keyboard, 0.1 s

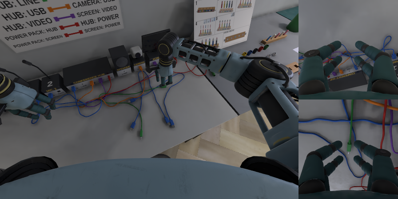R 72 506 401, 0 100 0, -33 0 94, 22, tips 18 -19 131, 19 19 131, -19 20 131, -19 -19 131. L -368 379 167, 0 100 0, -100 0 1, 27, tips 19 21 131, 19 -21 131, -19 -21 131, -19 22 131. Base. Head 0 60. Camera 570, 0 87 50, 100 0 0

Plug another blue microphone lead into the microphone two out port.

R> a2 f12 w1 e2 x1 L> x1
